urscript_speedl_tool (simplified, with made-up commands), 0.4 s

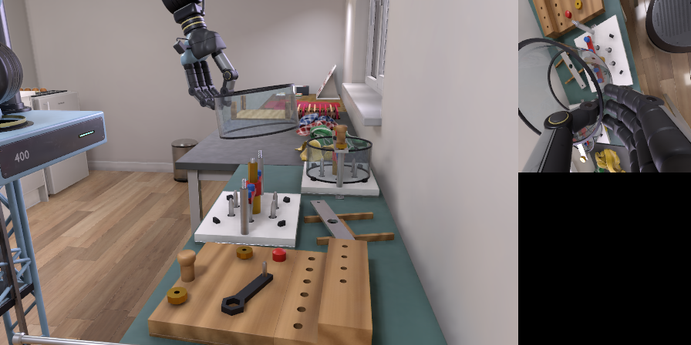R -96 123 1045, 34 92 -18, -80 39 46, 0, tips 0 -12 175, 30 7 176, 0 11 178, -30 6 176. Camera 406, 0 29 96, 100 1 0

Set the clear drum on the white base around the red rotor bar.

speedl(in_tool([0.116, -0.031, 0.060, 0.00, 0.05, 0.10]), a=5)
rq_move(255)
set_thumb([0.000, 0.000, 0.000])
set_index([0.000, 0.000, 0.000])
set_middle([0.000, 0.000, 0.000])
set_ring([0.000, 0.000, 0.000])
